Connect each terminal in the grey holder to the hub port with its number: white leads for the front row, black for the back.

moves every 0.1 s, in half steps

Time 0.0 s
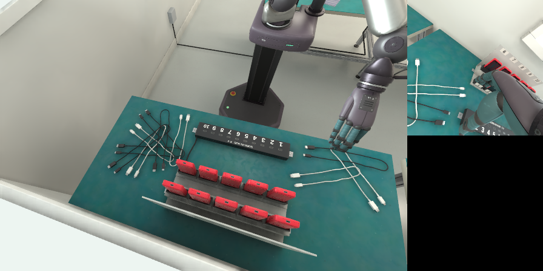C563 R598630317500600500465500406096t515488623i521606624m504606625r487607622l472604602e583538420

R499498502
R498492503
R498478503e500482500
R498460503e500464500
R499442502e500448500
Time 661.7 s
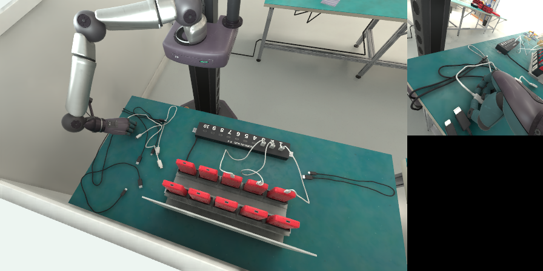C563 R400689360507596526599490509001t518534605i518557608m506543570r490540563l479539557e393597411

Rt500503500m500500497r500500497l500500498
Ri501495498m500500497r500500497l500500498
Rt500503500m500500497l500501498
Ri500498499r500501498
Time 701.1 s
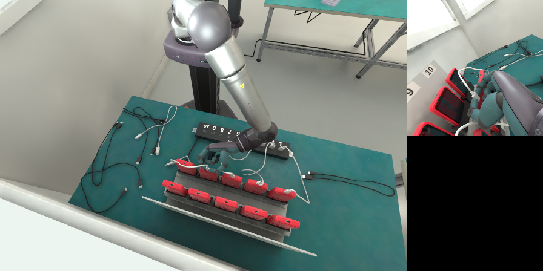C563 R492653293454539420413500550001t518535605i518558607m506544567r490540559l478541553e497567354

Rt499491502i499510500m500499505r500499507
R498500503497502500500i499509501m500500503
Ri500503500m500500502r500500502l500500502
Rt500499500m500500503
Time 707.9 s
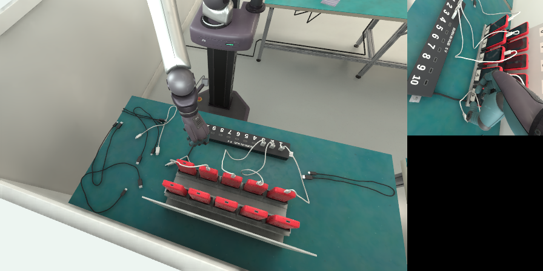C563 R478652325465594501567526431010t518529606i518564608m506544575r490540566l479539560e461542408

R369460478468614442500e435498571
R373462486471602449500e447500565
R382466492473588455500e456500557
R398470497477574463500e464500548
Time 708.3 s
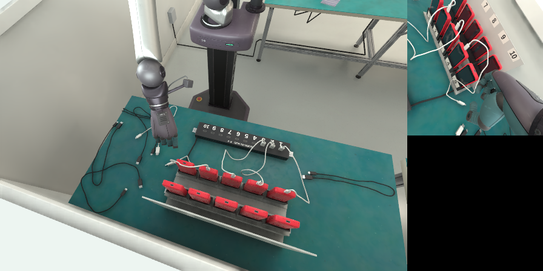C563 R460647323492600498525500403010t518529606i518564608m506544575r490540566l479539560e452541419

R416476500481558471500
R439482502487540481500
R463488503491524488500
R483494503496512495500
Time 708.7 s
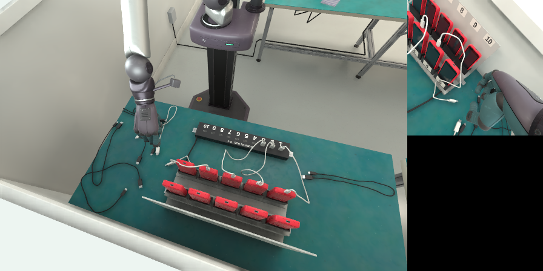C563 R451645322502600492503491400010t518529606i518564608m506544575r490540566l479539560e448541424

hold
hold
R499498502
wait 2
R498536493
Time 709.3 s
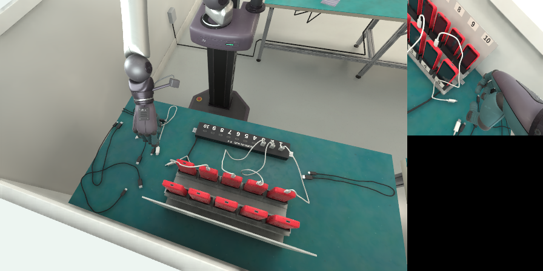C563 R450645323502600492502491400010t518529606i518564608m506544575r490540566l479539560e448541424

R496572485
R494606478
R493620475
R492622477
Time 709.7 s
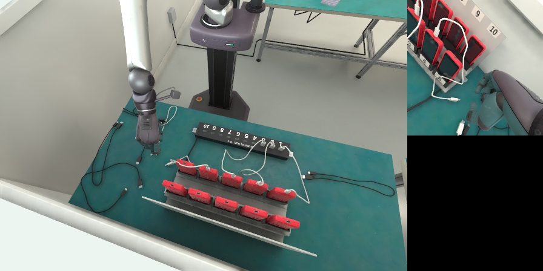C563 R449657319502600492502492400010t518529606i518564608m506544575r490540566l479539560e445549417

R494616478
R497600480
R496578485
R499550492
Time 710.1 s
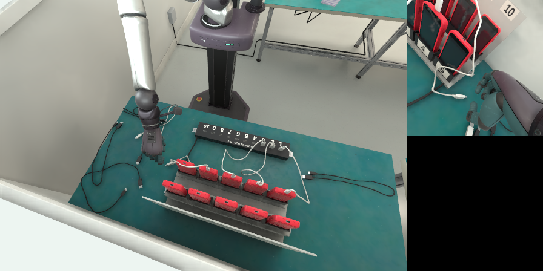C563 R449673316502600492502492400010t518529606i518564608m506544575r490540566l479539560e442561410

hold
hold
hold
hold
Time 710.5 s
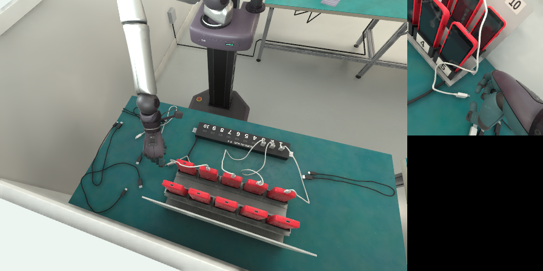C563 R448677316502600492502492400010t518529606i518564608m506544575r490540566l479539560e442564408

hold
hold
hold
R503498500
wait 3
R510516493500498500500
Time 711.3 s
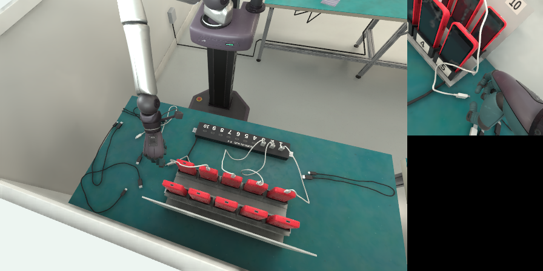C563 R449677315502600492502492400010t518529606i518564608m506544575r490540566l479539560e442564408

R519534487498496499500
R523550482498494499500
R522556484
R513550489500496500500
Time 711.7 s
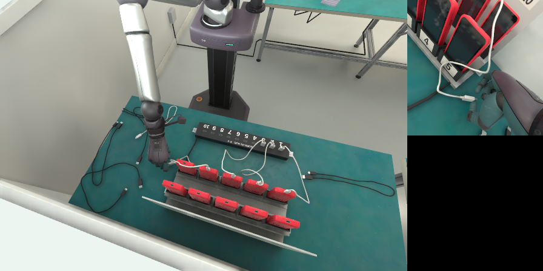C563 R452684313503600491504491400010t518529606i518564608m506544575r490540566l479539560e442569405

R508542496
R506528499
hold
hold
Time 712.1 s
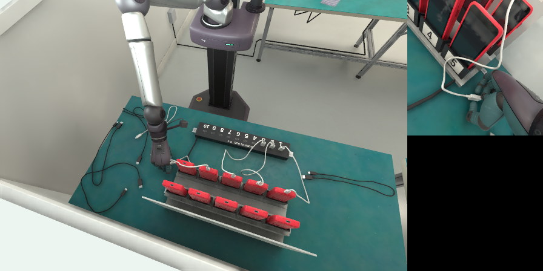C563 R452688312503600492505491400010t518529606i518564608m506544575r490540566l479539560e441574403

Rt500505500i500495500
hold
Ri501495500
Rt500502500i501495500
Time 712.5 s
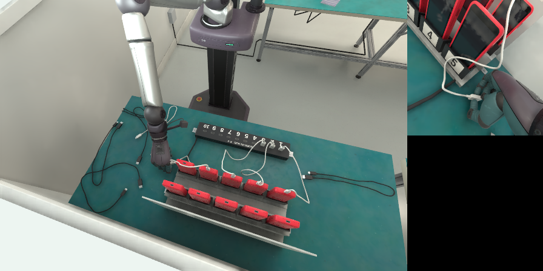C563 R452689312503600492505491400002t518534606i518559608m506543574r490540566l479539560e442574403

Ri501495500
Rt500502500i500495500
Rt500503500i500499500
Rt500500499i500498499m500500499r500500499l500500499
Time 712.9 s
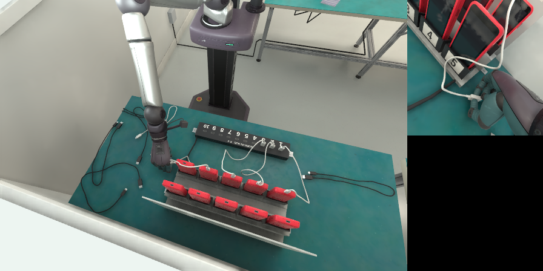C563 R452688312503600492505491400000t517535607i519556609m506543574r490540566l479539560e442574403

Rt501502498i501496497m500500497r500500497l500500497
hold
Rt500504498i500496498m500500497r500500497l501500497
Rm500500497r500500497l501501498
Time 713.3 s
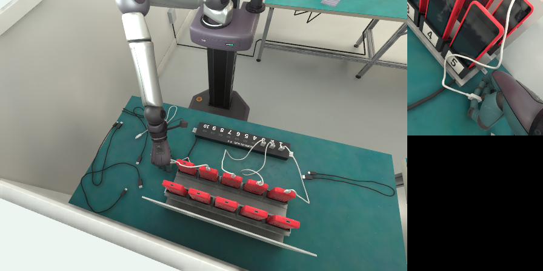C563 R452689312503600492505491400000t518535606i519555608m506544571r490540563l479539556e442574403

Rm500500497r500500497l501501498
Ri501496498m500500497r500500497l500500498
Rm500500497r500500497l500500498
hold
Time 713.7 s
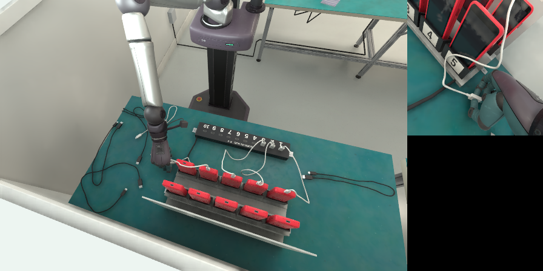C563 R452689312503600492505491400000t518535606i519555608m506544567r490540559l479540554e442574403

Rm500500497r500501498l500501498
R499498504
R499496514500496500500
R499492529500494500500m500501499r499502499
R499492542500492500500
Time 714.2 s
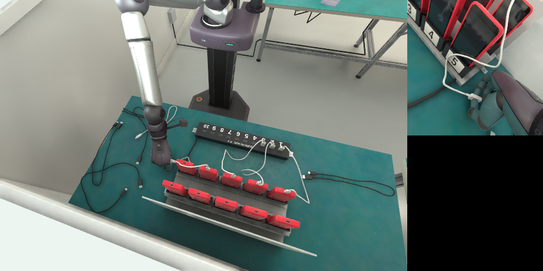C563 R452688313503600492506491401000t518535606i519555608m506544564r490541558l479541552e440574404

R499494549499490502500
R499498552500490500500
R499498552500488500500
R499500552500488500500
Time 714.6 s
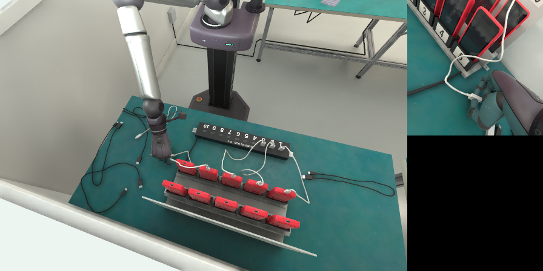C563 R452688321503600492511491401000t518535606i519555608m506545564r490542557l478541552e436573411

R499500549500490500500
R500502550500490500500
R500504547500490500500
R500504537
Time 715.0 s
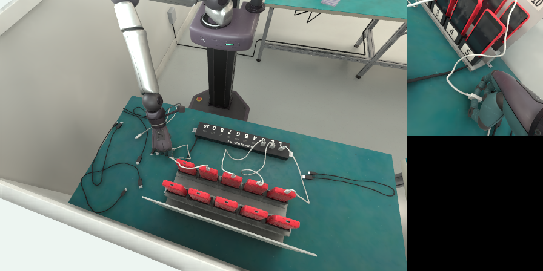C563 R452688328503600492517491402000t518535606i519555608m506545564r490542557l478541552e431574418

Rt500503499
Rt500501500i500499500
Rt500499500i500501500
Rt500497500i500503500
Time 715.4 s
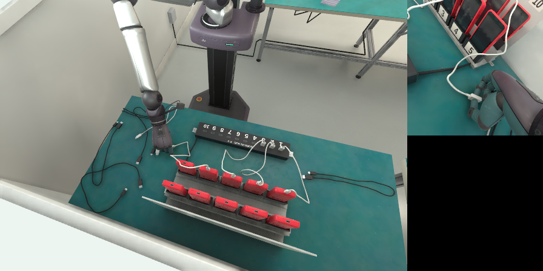C563 R452689331503600492518491402000t518535606i519555608m506545564r490542557l478541552e430575420

Rt500495500i500505500
Rt500493500i499509499m500499505r500499504l500499503
Rt500497500m500499507
Ri499504500m500499507
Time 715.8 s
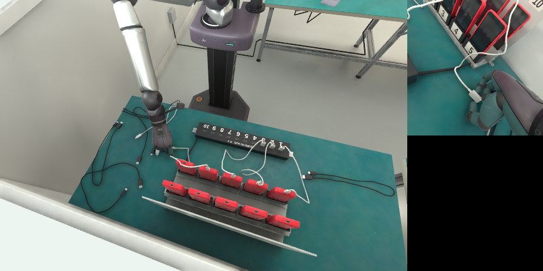C563 R452689331503600492518491402010t518528606i518564607m506544568r490541560l478540554e430575420

Rm500500505r500500502l501498503
Rm500500503r500500502
Rm500500502r500500502l501499503
Rr500500502
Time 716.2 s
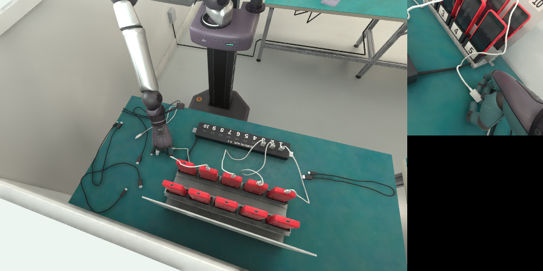C563 R452689331503600492518491402010t518529606i518565608m506543573r490541563l479538558e430575420

Rr500500502
Rr500500502l500501501
hold
R502498501499500502500r500499501
R506500502498508513500r500499501
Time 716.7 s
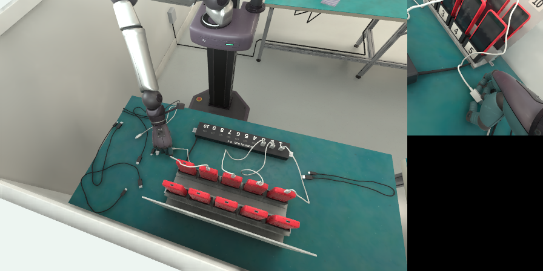C563 R452689331503600492518491402010t518529606i518565608m506543574r490541565l479539559e430575420

R509500502497516525500
R510498500496522536500
R507494498495526544500
R504492498494528548500t500499501
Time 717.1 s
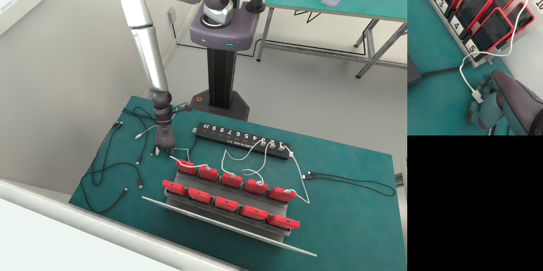C563 R453689331489599491511492401009t517530605i518565608m506543574r490540566l479539559e447562404

R502490497496528549500
R502490497498530550500
R502492497498530550500t501499501e698504413
R504492495499530552500e695520427
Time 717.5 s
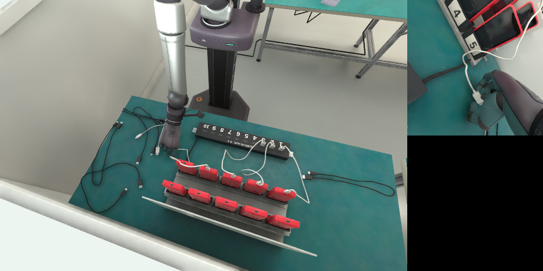C563 R452688330464593493498492400010t517529606i518565608m506543574r490540566l479539559e477557387

R504494498502528551500e690536441
R505494496505528551500
R507496498506528546500t500501500
R506496499504520535500
